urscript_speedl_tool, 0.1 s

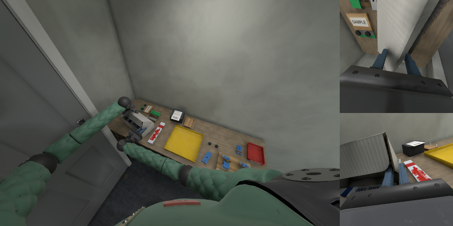R -210 773 561, 61 5 79, 79 0 -61, 15. L -340 715 673, -13 91 38, -59 23 -77, 49. Base. Head -13 46. Camera 865, 0 73 69, 100 0 0

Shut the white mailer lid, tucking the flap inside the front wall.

speedl(in_tool([-0.009, 0.003, -0.216, 0.00, 0.00, 0.00]), a=5) # right
rq_move(220) # right
speedl(in_tool([0.008, 0.039, 0.024, 0.36, -0.01, -0.12]), a=5) # left
rq_move(144) # left
set_base([0.000, 0.000, 0.00])
set_head([0.00, 0.00])
